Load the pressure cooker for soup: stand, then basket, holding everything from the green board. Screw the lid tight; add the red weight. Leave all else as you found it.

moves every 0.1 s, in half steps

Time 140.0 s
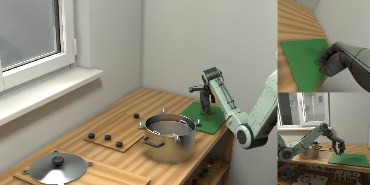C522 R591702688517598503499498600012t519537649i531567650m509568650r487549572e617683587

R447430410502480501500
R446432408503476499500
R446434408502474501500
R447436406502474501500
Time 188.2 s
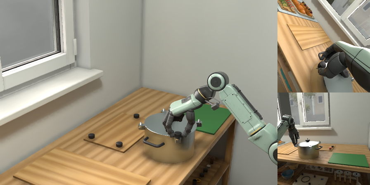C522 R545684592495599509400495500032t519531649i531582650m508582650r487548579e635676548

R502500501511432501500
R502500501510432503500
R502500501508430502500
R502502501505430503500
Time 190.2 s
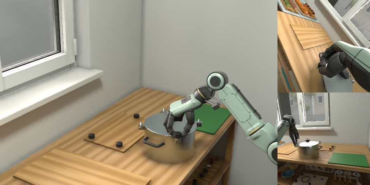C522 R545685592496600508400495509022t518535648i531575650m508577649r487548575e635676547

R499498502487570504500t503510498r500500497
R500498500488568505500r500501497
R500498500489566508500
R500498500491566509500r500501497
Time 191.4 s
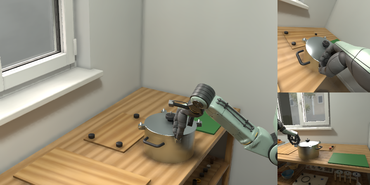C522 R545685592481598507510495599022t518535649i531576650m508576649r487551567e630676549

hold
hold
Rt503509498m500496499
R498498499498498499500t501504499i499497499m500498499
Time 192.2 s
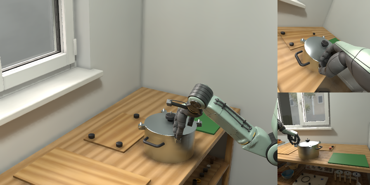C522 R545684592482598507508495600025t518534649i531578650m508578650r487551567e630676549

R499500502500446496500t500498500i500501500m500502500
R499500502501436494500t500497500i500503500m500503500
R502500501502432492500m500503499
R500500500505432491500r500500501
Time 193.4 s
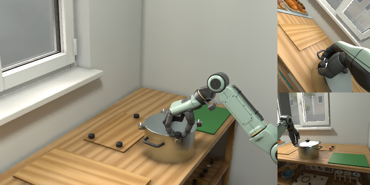C522 R545684592496600508401495513031t519531649i531581650m508581650r487548579e636676547

R502500501512432499500
R502500501511430501500
R502500501510430503500
R502500501508430502500
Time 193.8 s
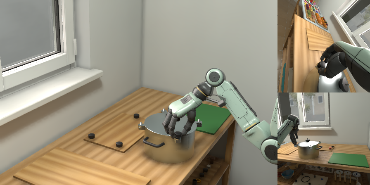C522 R545684592489599513408494461031t519531649i531581650m508581650r487548579e630676552

R502502501505432503500
R502502501504452502500
R502500501500480500500
hold
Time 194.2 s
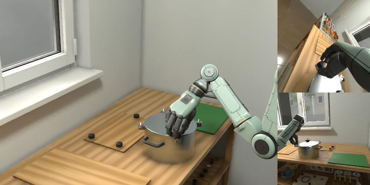C522 R545684592482598511428494431031t519531649i531581650m508581650r487548579e624675559

hold
R500500500501504498500t500501500i500499500m500499500
R500502500501506498500t500504500i500495500m500496500
R500502500498508499500t500505500i500494500m500495500
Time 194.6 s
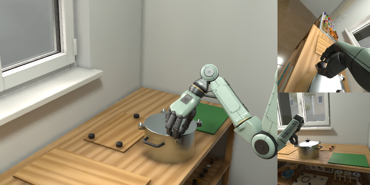C522 R546684592484598511426495433029t519532649i531580650m508580650r487548579e624675558

R500500500498510499500t500505500i500494500m500495500
R500498500498518499500t500499500i500494500m500495500
R498500499498530499500t501503499i499498499m500499499
R498500499496550498500t501507498i499497498m500498498r500500498
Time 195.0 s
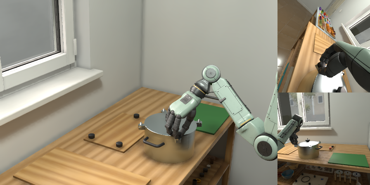C522 R545684592486598512417495444024t519533649i532575651m508576650r487548579e626676556

R498500499493566496500t502512497i499496498m500497498r500500496
R498498499490574497500
R498498499489574499500i499495499m500496499r500500496
R497498501488572501500r500500497
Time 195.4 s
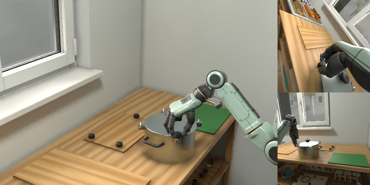C522 R546685592495599509400495495022t519535648i531575650m508577649r487548575e634676548

R497498501487572503500r500500497
R500498500487570504500r500501497
R500500500488568505500
R500500500490566506500r500501497
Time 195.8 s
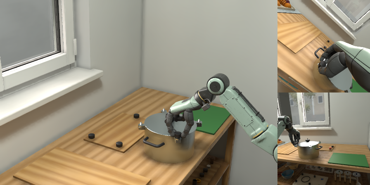C522 R545685592496600502412495548022t519535648i531576650m508576649r487549571e639676545

R500498500491564509500
R500498500491564509500r500501497
R501498498493566510500
R501498498495568511500
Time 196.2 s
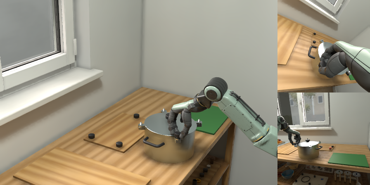C522 R545685592489599499446495584022t519535648i531576650m508576649r487550568e641676546

R501498498495568511500t503509498i499494498r500501499
R499498497497570510500
R499500497498574508500
R500498496499568506500
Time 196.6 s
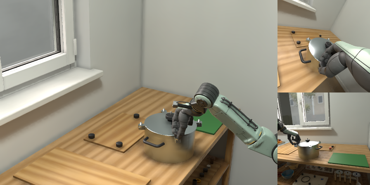C522 R545685592481598505498495600022t519535648i531576650m508576649r487551567e634676549

R499498497499540502500
hold
hold
R498498499500496500500t502507499i499496499m500498500
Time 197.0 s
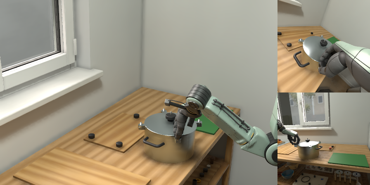C522 R545684592481598508516495599022t519535648i531576650m508576649r487551567e628676549

R498498499500494500500t500502500i500499500m500499500
R498498499500490500500t500499500i500501500m500501500
R500498500501484498500
R500500500500464496500t500499500i500501500m500501500
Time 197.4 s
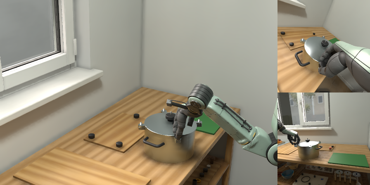C522 R545684592481598507508494600025t519533649i532577650m508578650r487551567e630676549

R499500502499446493500t500499500i500501500m500501500
R499500502501436494500t500497500i500503500m500503500
R499500502502432492500
R500500500505432491500t500499500
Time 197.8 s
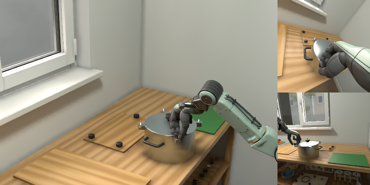C522 R545684592486599499462495592030t519531649i532580650m508580650r487551567e639676547

R499500502506432492500i500502500r500499504
R500500500507434490500r500498506
R500500500509434491500i499501500r500499506
R498500499510434494500r500499507
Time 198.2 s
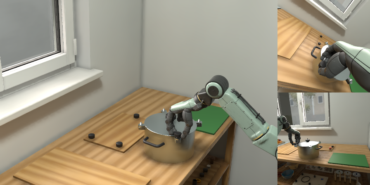C522 R545684592494600500421495561031t519531649i531582650m508581650r487550572e640676546

R498500499512434495500t501500500r500499506
R500500500513434496500r500499505
R503500499513432496500
R503500499513430497500
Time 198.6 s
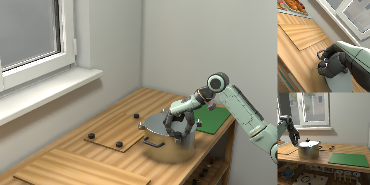C522 R545684592496600508401495513031t520531649i531582650m508581650r487549579e636676547

R500502500512432499500r500500501
R502502501511432501500
R503500499510430503500
R502500501507430504500
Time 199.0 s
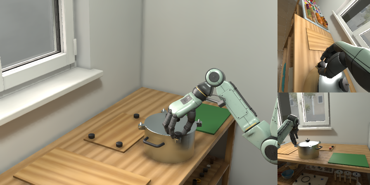C522 R545684592489599513408495461031t520531649i531582650m508581650r487549580e630676552

R503500504505432503500
R503500504504452502500
R502500501500480500500
hold
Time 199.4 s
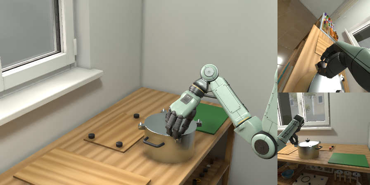C522 R545684593482598511428495431031t520531649i531582650m508581650r487549580e624675559

hold
R498500499501504498500i500498499m500499500
R498500499501506498500t500504500i500494499m500496500
R500500500498508499500t500505500i500494500m500495500
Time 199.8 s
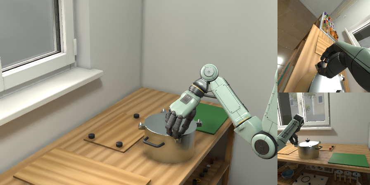C522 R545684592484598511426495433029t520532649i531579650m508580650r487549580e624675558

R500500500498510499500m500495500
R500500500498520499500t500499500i500501500m500495500
R498500499498530499500t500503499i500499499m500499499
R498502499496548498500t501507498i499496499m500498498r500500498
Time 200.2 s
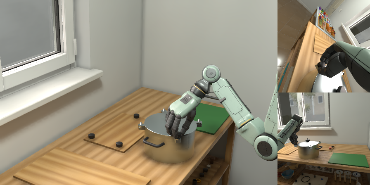C522 R545684592486598512417495445025t519533649i531577650m508576650r487549580e626676556

R498502499493566496500t501512497i499495499m500496498r500500496
R498500499490574497500t502510498
R498500499489574499500t502510498r500500496
R498500499488572501500t503510498i500495499r500500497
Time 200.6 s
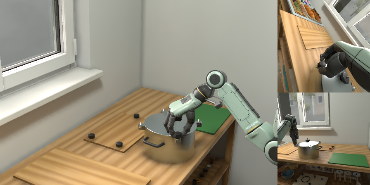C522 R545684592495599510400495495022t518535648i530576650m508576649r487549576e634676548

R498500499487572503500r500500497
R500500500487570504500r500501497
R500500500487568504500
R500500500487568507500r500501497
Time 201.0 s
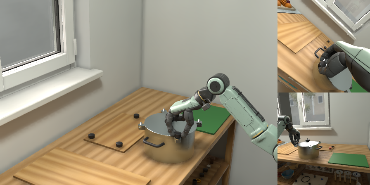C522 R545684592496600502412496547022t518535648i531576650m508576649r487549572e639676546

R501500498491566509500
R501500498493566510500r500501497
R501500498493566510500
R499500497493568510500
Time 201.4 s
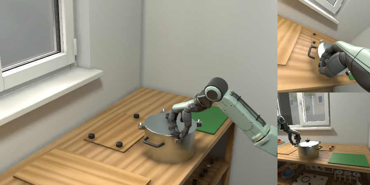C522 R546684592488599499446495584022t519535648i531576650m508576649r487551568e641676546

R499500497495570509500t504509498i498495498r500501499
R500500496498570508500
R498500495498572508500
R497500496499568506500
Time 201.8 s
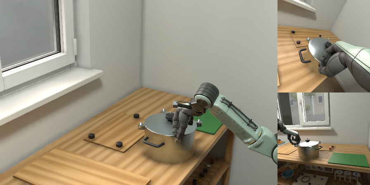C522 R546684592482598505498495600022t520535648i530577650m508576649r487552568e633676549

R497498496501540503500
R496498498500512500500
hold
hold
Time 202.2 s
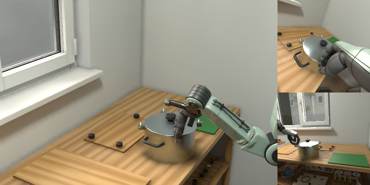C522 R546684592482598508516494599022t520535648i530577650m508576649r487552568e628676549

R498500499500498500500t501506499i500496499m500497499
R498500499500494500500t500502500i500499500m500499500
R498498499500490500500t500499500i500501500m500501500
R498498499498484499500
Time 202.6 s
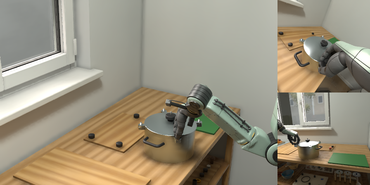C522 R545684592481598508512494599024t520534649i531578650m508577650r487552568e629676549

R497500501499464497500t500499500i500501500m500501500
R497500501501444494500t500499500i500501500m500501500
R499500502502436492500t500497500i500503500m500502500
R499500502502432492500m500502500
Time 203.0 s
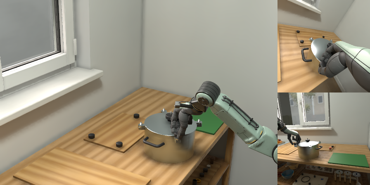C522 R545684592485599501474495597028t520533649i531580650m508579650r487552568e637676548

R500500500505432491500
R500500500506434492500r500500501
R500500500506434492500m500501500r500498505
R499500502509434491500r500499506
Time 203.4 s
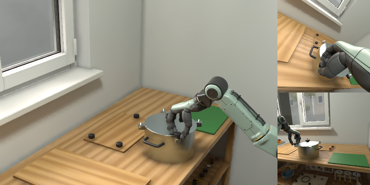C522 R545684592492600499429495571031t520531649i531581650m508581650r487551569e640676546

R499500502511434492500r500499506
R498500499512434495500r500499506
R501500498513434496500r500499505
R501500498513432496500r500499504
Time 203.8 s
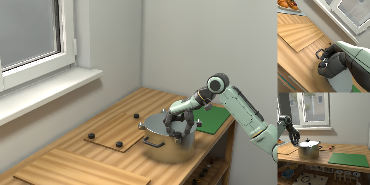C522 R545684592496600506404495527032t520531649i531581650m508581650r487549577e637676546

R501500498513432497500
R502502501512430499500
R502500501511430501500r500500501
R502500501510430503500
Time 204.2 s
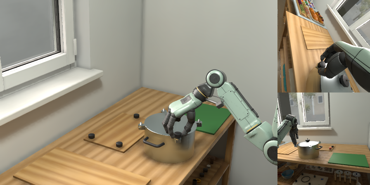C522 R545684592492599512404495473032t520531649i531581650m508581650r487549579e631676551

R504500502507430504500
R504500502505432503500
R501500503504452502500
R499502502500480500500
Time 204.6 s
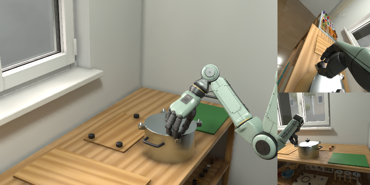C522 R545684592483598511427495432032t520531649i531581650m508581650r487549580e624675558

hold
R501500498
Rt500501500i500499500m500499500
R500500500500502500500t500504500i500495500m500496500
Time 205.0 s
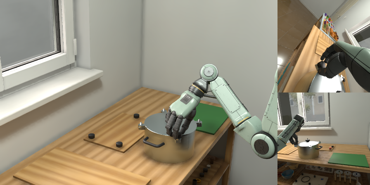C522 R545684592483598511428495431031t520531649i531581650m508581650r487549580e624675559

R500500500500506500500t500505500i500494500m500495500
R501500498499508497500t500505500i500494500m500495500
R501500498498508499500t500499500m500495500
R500500500500516500500t500502499i500498499m500499499
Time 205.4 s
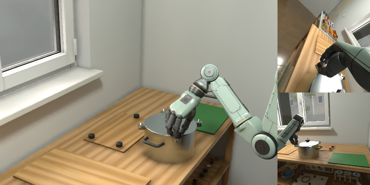C522 R545684592484598511424495435024t519533649i531576651m508576650r487549580e624675558

R500500500498526499500t501506499i500497499m500498499r500500499
R498500499496544498500t502511497i499495498m500497498r500500496
R498500499493562496500t502512497m500495498
R498498499490572497500r500500496
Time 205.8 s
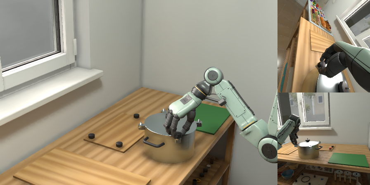C522 R545684592490599512407495463022t519535648i531575650m508576650r487549577e629676552

R498498499490574497500t502510498i499494499r500500497
R498498499489574499500r500500497
R498498499487572503500r500500497
R500498500487570504500r500501497
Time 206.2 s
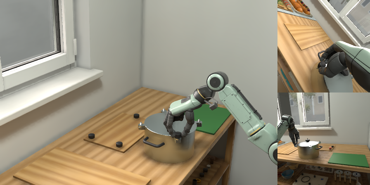C522 R545684592496600506402495519022t518534648i531575650m508576649r487549573e636676547

R500500500488568505500
R500500500488566505500t503510498r500501497
R501500498489568508500
R501500498491568509500i499494498r500501497
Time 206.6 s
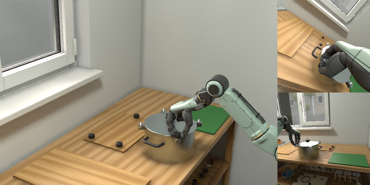C522 R545684592493600499425495565022t518535648i531575651m508576649r487550569e640676546

R501498498493568510500
R502500496493568510500
R500500496495568511500
R500500496497570510500
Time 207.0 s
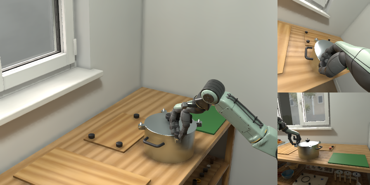C522 R545684592485599500467495594022t518535649i531576650m508576649r487551568e639676547

R500500496498572508500
R498498495499572506500
R497498496501548503500t504510498r500501500
hold
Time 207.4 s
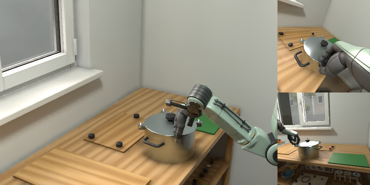C522 R545684592481598509515494599022t519535649i531576650m508576649r487551567e629676549

R499498497
hold
Rt502508498i499494498m500497499
R498498499500498500500t501503499i500498499m500499499
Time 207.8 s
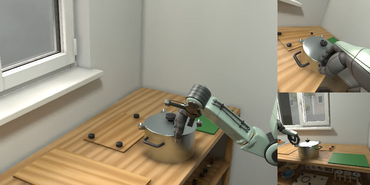C522 R545684592482598509515494599022t520535649i531576651m508576649r487552567e628676549

R498498499500494500500t500499500i500501500m500501500
R498498499498490499500
R498500499498486499500t500499500m500501500
R498500499499468497500t500499500i500501500m500501500
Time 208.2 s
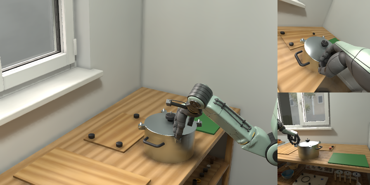C522 R545684592482598507509495599025t520534649i531578651m508578649r487552567e630676549

R499500502500446496500t500497500i500502500m500503500
R499500502501434494500t500497500i500504500m500503500
R499500502502432492500i500503500m500503500
R499500502505432491500m500501500r500499502
